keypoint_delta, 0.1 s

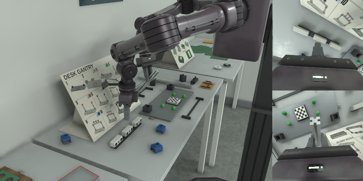R 78 484 1313, 19 95 -24, -67 -5 -74, 19. L -29 526 969, 1 100 0, 13 0 99, 0. Base. Camera 1399, 1 39 92, 100 -2 0

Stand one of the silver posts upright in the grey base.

R501498490490486443507488480 L500500500 B500500500
